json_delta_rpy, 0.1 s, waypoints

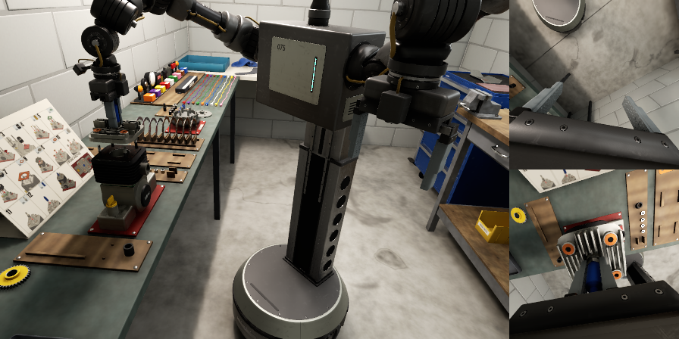R 622 -198 1116, 0 0 -100, -70 -71 0, 20. L 441 486 1225, 0 0 -100, 0 100 0, 110. Base. Camera 878 670 1442, -58 -65 -49, -76 65 5

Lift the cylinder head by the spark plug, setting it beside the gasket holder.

{"right": {"position": {"x": -15.1, "y": -11.6, "z": 12.4}, "rotation": {"roll": 0.3, "pitch": -0.1, "yaw": 0.0}, "grip": 0.10}, "left": {"position": {"x": -1.2, "y": 0.2, "z": 1.1}, "rotation": {"roll": 0.0, "pitch": -0.1, "yaw": 0.0}}}
